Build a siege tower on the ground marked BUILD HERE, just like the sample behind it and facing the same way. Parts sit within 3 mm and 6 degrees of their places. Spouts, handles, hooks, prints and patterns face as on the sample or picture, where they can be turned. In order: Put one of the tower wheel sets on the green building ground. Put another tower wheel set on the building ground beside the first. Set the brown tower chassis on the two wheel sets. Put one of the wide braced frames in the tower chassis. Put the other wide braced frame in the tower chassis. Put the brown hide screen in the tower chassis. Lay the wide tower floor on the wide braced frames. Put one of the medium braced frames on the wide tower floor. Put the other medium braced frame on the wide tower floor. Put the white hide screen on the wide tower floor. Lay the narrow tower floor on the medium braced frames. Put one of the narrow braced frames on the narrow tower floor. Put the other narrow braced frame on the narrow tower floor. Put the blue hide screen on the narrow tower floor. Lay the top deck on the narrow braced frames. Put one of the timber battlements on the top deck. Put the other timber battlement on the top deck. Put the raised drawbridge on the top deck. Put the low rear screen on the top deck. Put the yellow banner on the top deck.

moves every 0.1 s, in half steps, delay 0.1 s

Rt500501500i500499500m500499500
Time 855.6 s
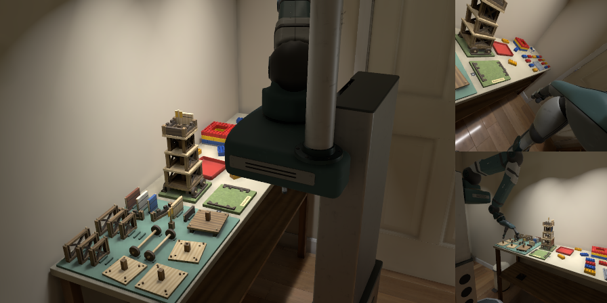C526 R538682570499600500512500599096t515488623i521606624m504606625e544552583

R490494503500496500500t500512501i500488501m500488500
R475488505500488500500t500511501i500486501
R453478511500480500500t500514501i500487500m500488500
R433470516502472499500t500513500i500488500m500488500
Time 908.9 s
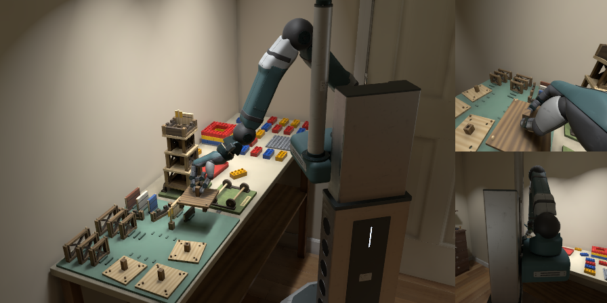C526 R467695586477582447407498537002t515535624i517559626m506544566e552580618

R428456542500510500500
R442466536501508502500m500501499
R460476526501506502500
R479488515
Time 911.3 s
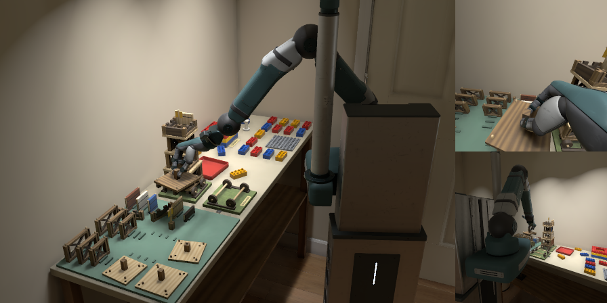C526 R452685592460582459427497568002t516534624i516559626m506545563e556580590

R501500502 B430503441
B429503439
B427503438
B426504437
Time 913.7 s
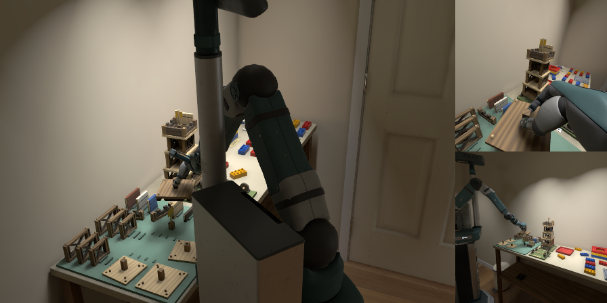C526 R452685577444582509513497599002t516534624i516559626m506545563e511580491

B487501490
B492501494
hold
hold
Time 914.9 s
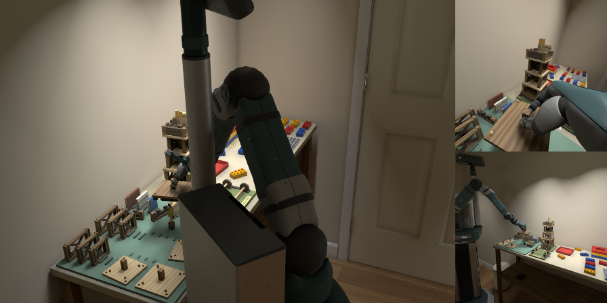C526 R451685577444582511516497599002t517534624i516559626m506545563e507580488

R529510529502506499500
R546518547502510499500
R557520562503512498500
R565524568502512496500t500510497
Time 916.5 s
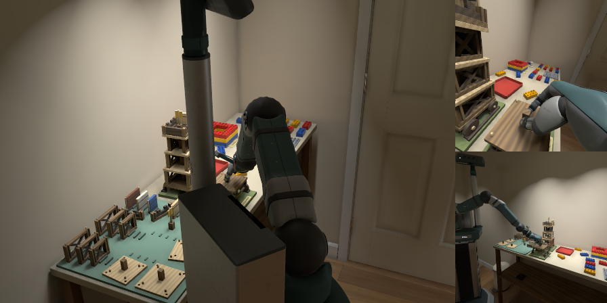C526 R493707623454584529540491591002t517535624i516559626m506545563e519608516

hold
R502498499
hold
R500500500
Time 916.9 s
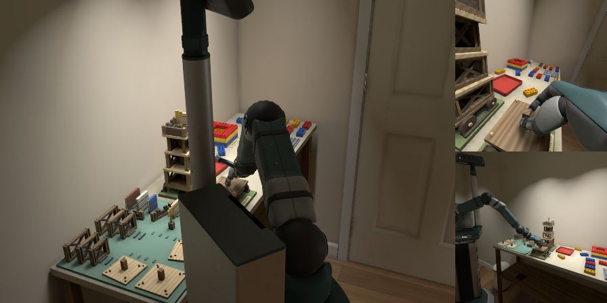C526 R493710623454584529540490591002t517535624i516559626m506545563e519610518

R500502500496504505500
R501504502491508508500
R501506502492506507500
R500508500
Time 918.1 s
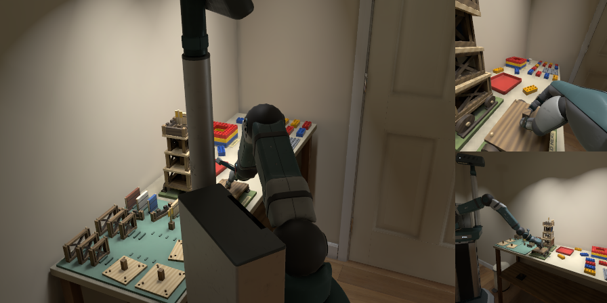C526 R494714623453583530542491590002t517535624i516559626m506545563e519612519

hold
Rt499509497i501489496
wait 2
Rt500505499i501495499
Rt501500500i500501500
Rt500498500i500502500
Rt500496500i499504500
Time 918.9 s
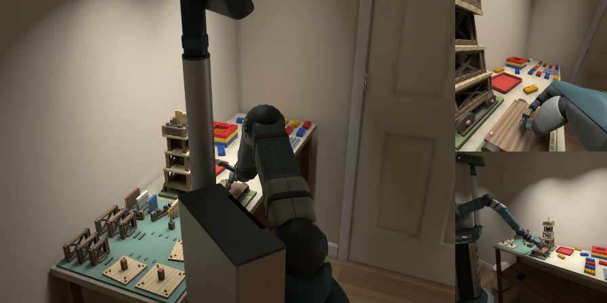C526 R493714623453583530542491590003t516534624i516559626m507545563e519613519

Rt499495500i499506500m500500502
Rm500497504
Rt499498500i500502500m500500505
Rm500500504
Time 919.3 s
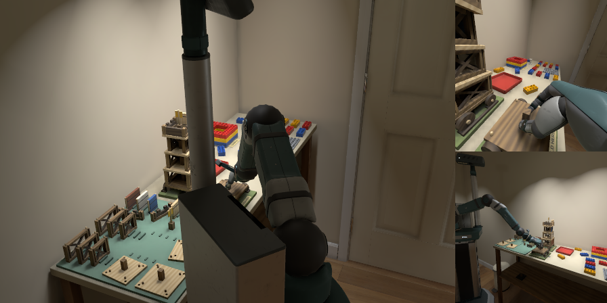C526 R493715623453583530542491590010t516529624i515565626m507544565e519613519

Rm500500503
Rm500501504
R502490499
R502474499m500501503
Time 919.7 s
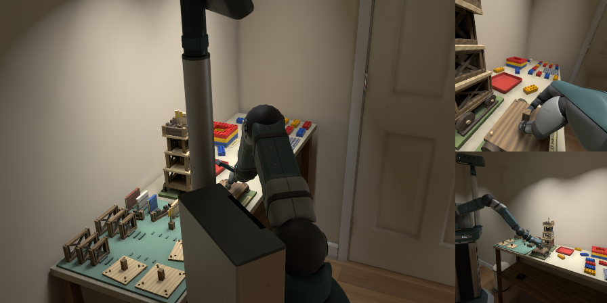C526 R493714623453583530542491590011t515529624i515565626m507543570e519613519

R499458498
R496450498m500500502
R484452489500498500500
R463460468497494499500m499499501
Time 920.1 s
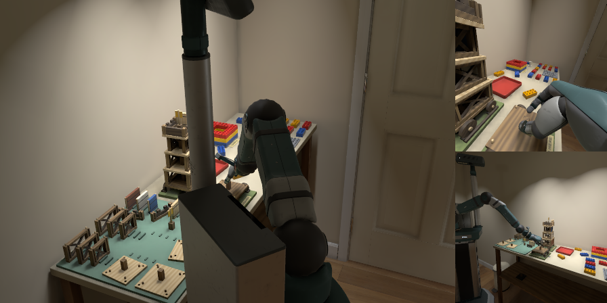C526 R493707623453583530542491590011t515529624i515565626m507544573e519608517

R441470451496488498500
R424484438496484498500m500499501
R416496431496482498500
R413500430496482498500
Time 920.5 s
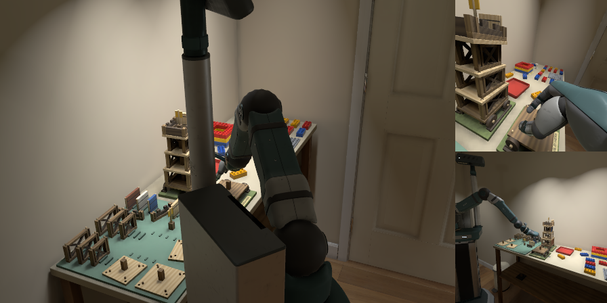C526 R483701614452584525535492593011t515529624i515565626m506543574e515600511

R413498430497482499500
R413498430497482499500
R425498440496484498500
R443500454497488499500
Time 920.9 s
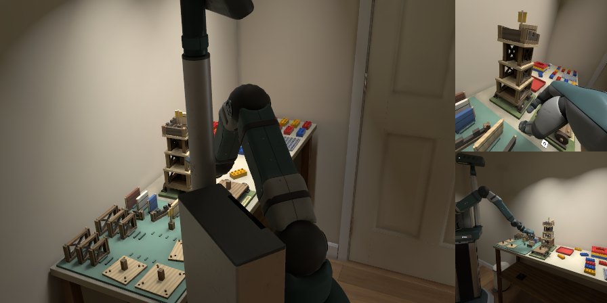C526 R465700599450585517522493597010t515529624i515565626m507543574e508595505

R463500473499492498500
hold
hold
hold
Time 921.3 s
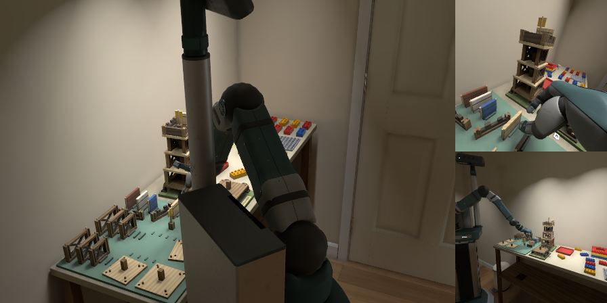C526 R457701592451586513516494599010t515529624i515565626m507543574e505593503

hold
hold
R499500498
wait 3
B501500501
B505500505
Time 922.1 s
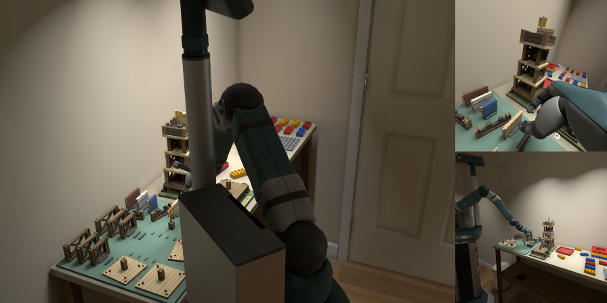C526 R457701592451586513516494599010t515529624i515565626m507543574e505593502

B512500512
B519500518
B525500523
R498500501 B530501528
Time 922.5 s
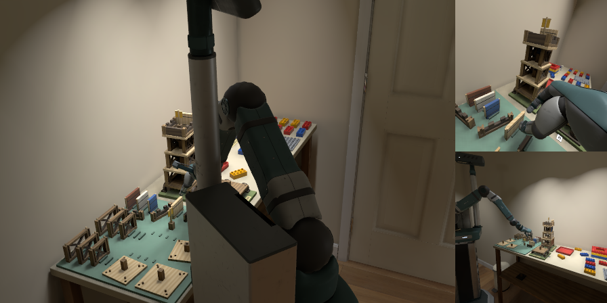C526 R455701592450586511512494599010t515529624i515565626m507543574e506593504

R497500499500500500500 B536501534
B541501539
B547502544
B552502551
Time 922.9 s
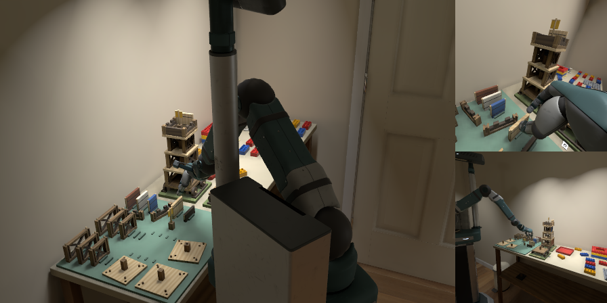C526 R452701593449586505501494600010t515529624i515565626m507543574e512593510

R499500498 B556503554
R500500500 B560503557
B564504561
B567504564
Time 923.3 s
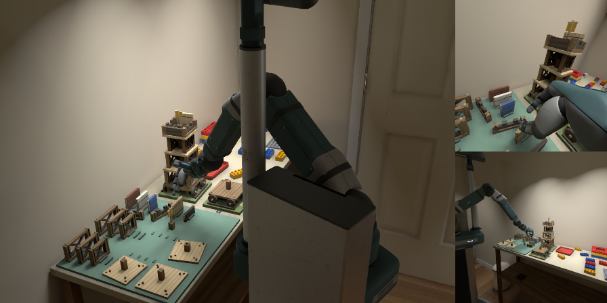C526 R448701593449586497485494599010t515529624i515565626m507543574e520593521

B569504567
R499500498500500500500 B571505568
B573505571
B575505571
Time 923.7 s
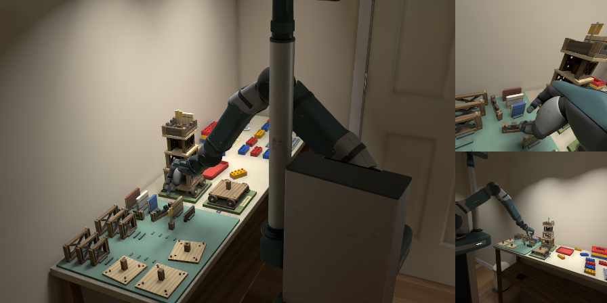C526 R442701592451586486465494593010t515529624i515565626m507543574e527593536

B575505571
B575505572
B574505571
B574505571
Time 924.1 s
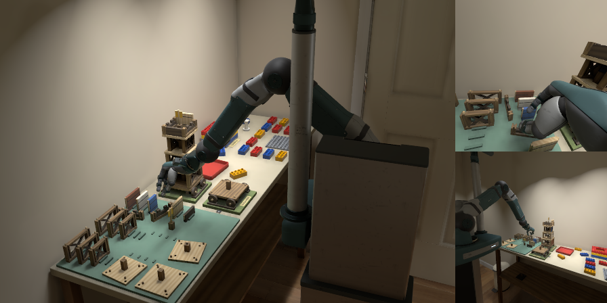C526 R437701590455586476446494584010t515529624i515565626m507543574e532593554

B572505570
B570505567
B568505564
B565505561
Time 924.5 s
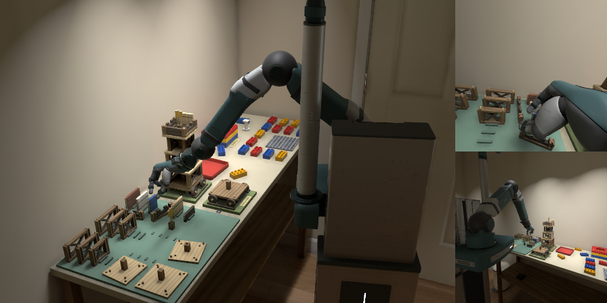C526 R432701587460586467429494571010t515529624i515565626m507543574e533593571

B561504558
B557504553
R499500498 B553503549
R500500500 B548503544
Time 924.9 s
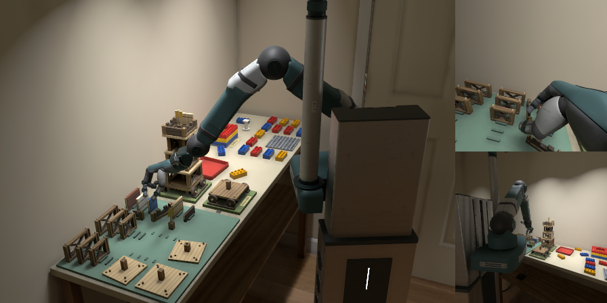C526 R428701583467586461418494557010t515529624i515565626m507543574e530593586

B543503539
B538502533
R500500500 B532502526
B526501520
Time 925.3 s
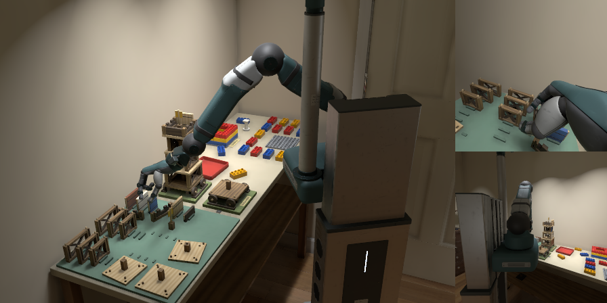C526 R426701581472586457412494547010t515529624i515565626m507543574e527593596

B520501514
R500498500 B514501509
B508501506
hold
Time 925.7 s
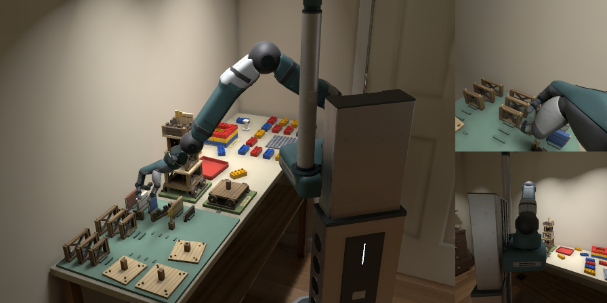C526 R425701581474586456410494543010t515529624i515565626m507543574e525593602

hold
hold
hold
R501500502
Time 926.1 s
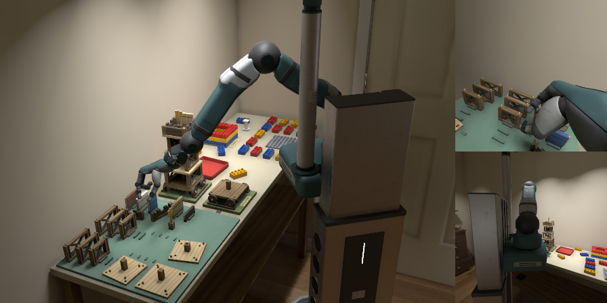C526 R425701582474586456410494543010t515529624i515565626m507543574e524593603

hold
hold
hold
hold
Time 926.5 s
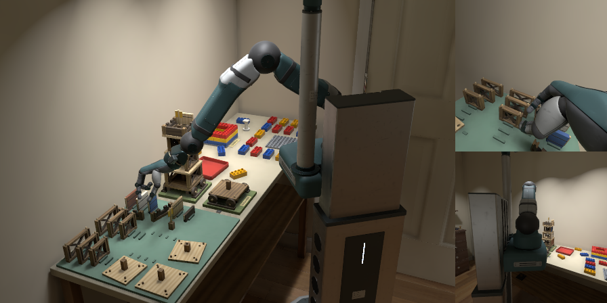C526 R425701581474586456410494543010t515529624i515565626m507543574e524593602

R481498499t500502500i500496499 B500500500
R461498500501500497500t500506499i501493498m500500498
R434498499t500502500i500497500m499500500
R416496498501500497500t500504499i500496499m500500499
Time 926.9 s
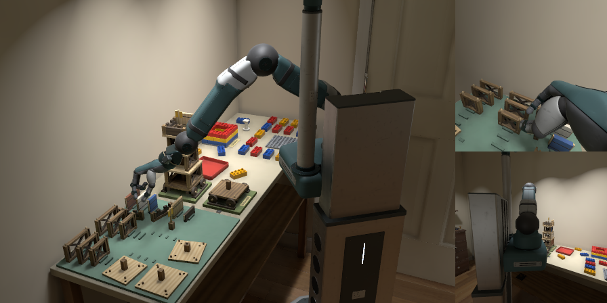C526 R419700581475586456410495543005t515532624i516560625m507543573e523595602

R404494498502500496500t500501500i500501500m500500501
R405498500502500496500t500499500i500502500
R419514501501500497500
R438532501
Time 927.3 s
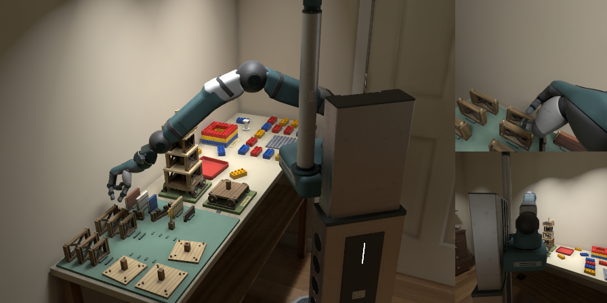C526 R400700580478588458410497542005t515532624i516561625m506543574e515608602

R463538501500500500500
R487536501
R499522503
hold
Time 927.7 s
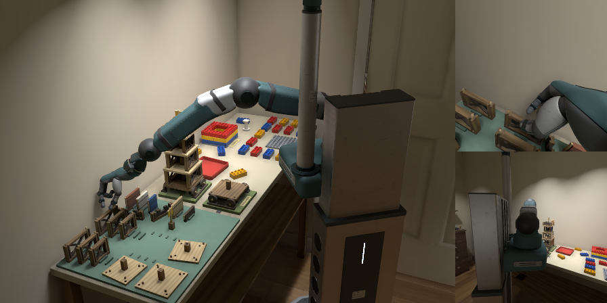C526 R393708580478588458410498543006t515531624i516562625m506543574e509621602

hold
R502500499
R500500500
R497506502
R493512504500500500500
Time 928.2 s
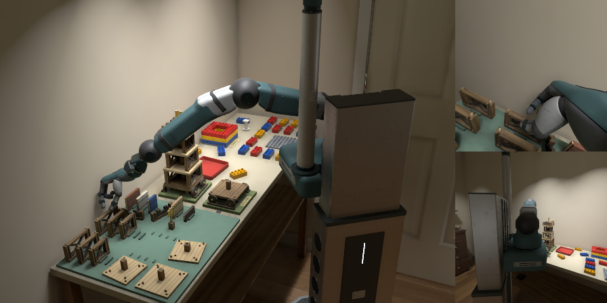C526 R393708581478588458410498543006t515531624i516562625m506543574e509621602

R493516504
R495516503
R498516501
R498512501
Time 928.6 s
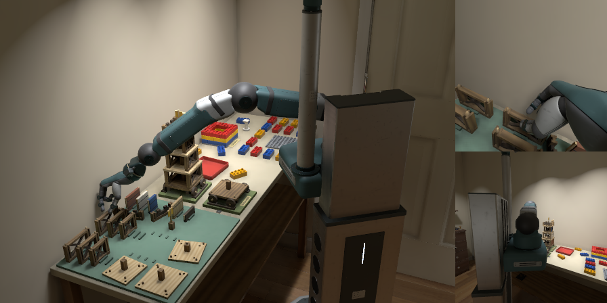C526 R392712581478588458410498543006t515531624i516562625m506543574e508625602

R500508500
R501508502
R501508502
R500508500
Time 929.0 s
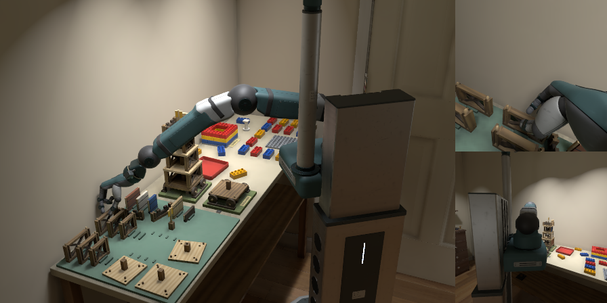C526 R392714581478588458410498543006t515531624i516562625m506543574e507626602

hold
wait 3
R501500502
hold
hold
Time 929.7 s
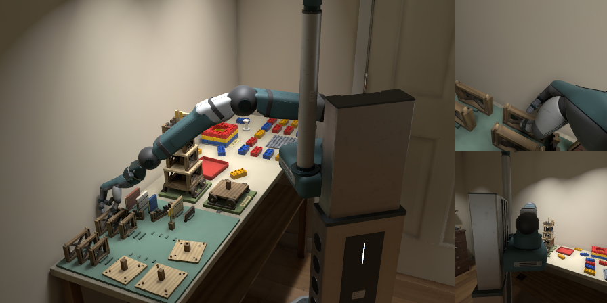C526 R392715581478588458410498543006t515531624i516562625m506543574e507627602

R501498502500500500500
hold
hold
Rt500504501i500497501
hold
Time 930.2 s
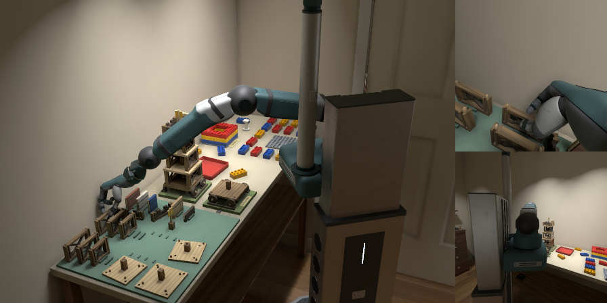C526 R392714582478588458410498543006t515531624i516562625m506543574e507627602

Rt500504500i500495500
Rt500506500i501493500
Rt500504499i501496499
Rt500507497i501493497m500500498
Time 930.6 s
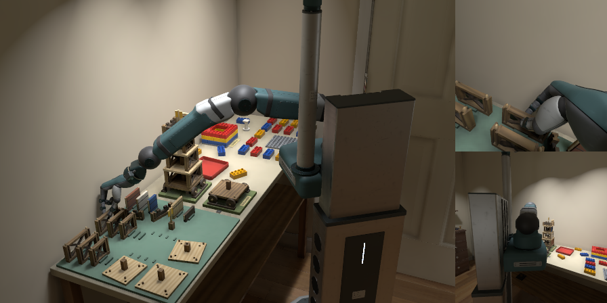C526 R392714582478588458410498543001t515535625i516558627m506543574e507627602

R500498500t501510496i502490495m500500497
R500484500i501490496m500500497
R502464499t501510497m500500497
R507442500m500500497
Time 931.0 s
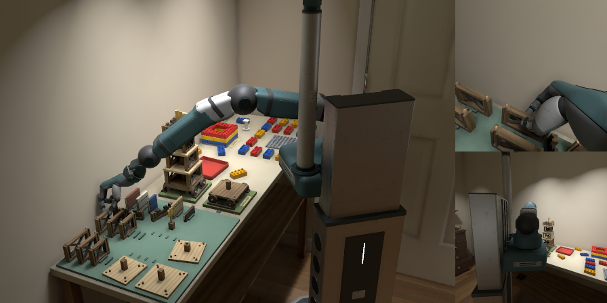C526 R392712582478588458410498543000t515535624i516557625m506543571e508626602

R514428501m500500497
R528424504
R542428505m500500497
R556442509
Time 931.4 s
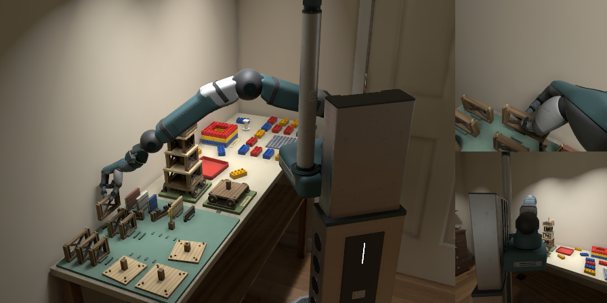C526 R396698582477588458410497543000t515535624i516557625m506544568e512614603

R563456509
R555472507m500500497
R539484503
R519496501
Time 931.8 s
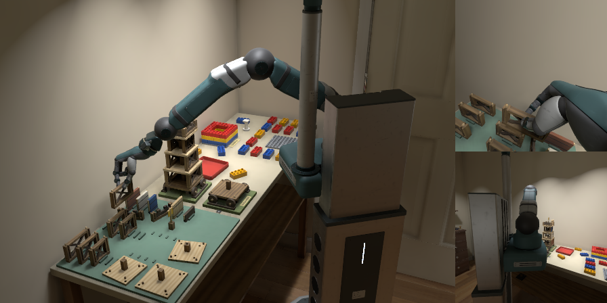C526 R408690584477588458410497543000t515535624i516557625m507544565e520599604

Rm500501498
hold
hold
R512484512500502500500
R525466523500504500500
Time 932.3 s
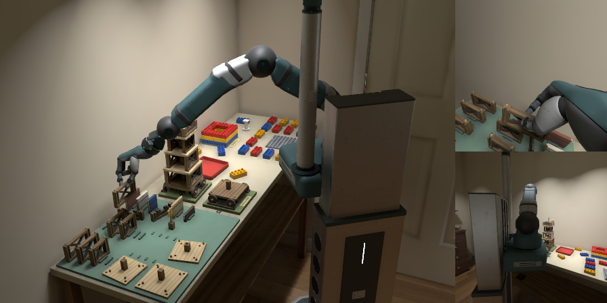C526 R409689584478588458410498543001t515535624i516557625m507545563e522597604

R540444537500506500500
R550430545499508498500
R555422551499508498500
R556422553499508498500
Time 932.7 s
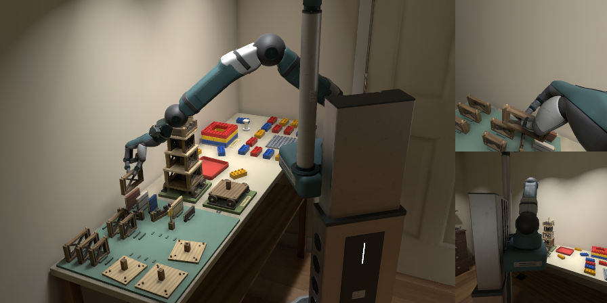C526 R417679591476588459412498547001t515535624i516557625m507545563e530587607

R556422553499508498500
R555420554501510497500
R554422552501510497500
R552426549500508500500
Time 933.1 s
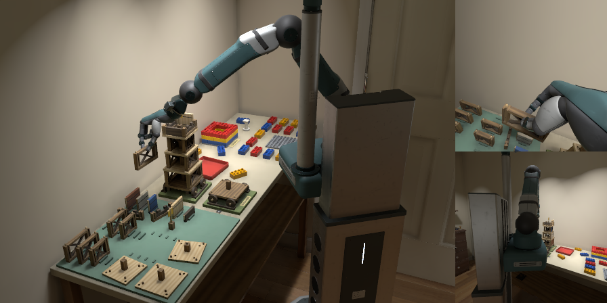C526 R428662602474588460415498553001t515535624i516557625m507545563e545575611

R541442539500508500500
R528460528
R514480515501502497500
hold
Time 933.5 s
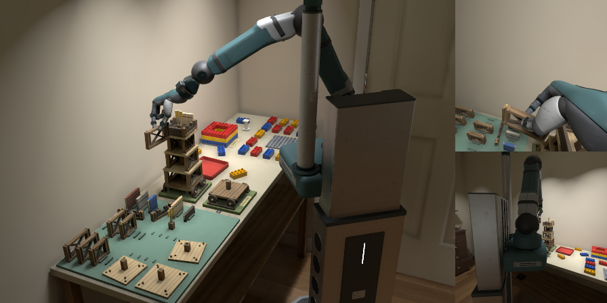C526 R437650610471588462418498557001t515535624i516557625m507545563e557569612

hold
hold
B499500499
B495500495
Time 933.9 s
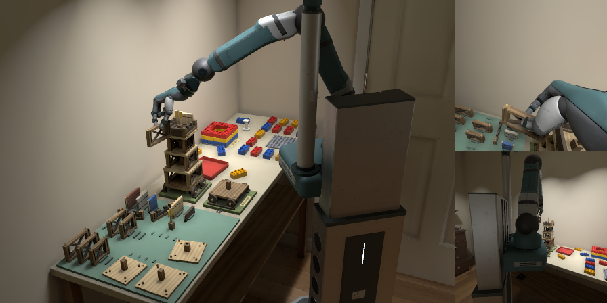C526 R437649611472588462418499558001t515535624i516557625m507545563e558569612

B489500490
B482500485
B476500481
B471501476
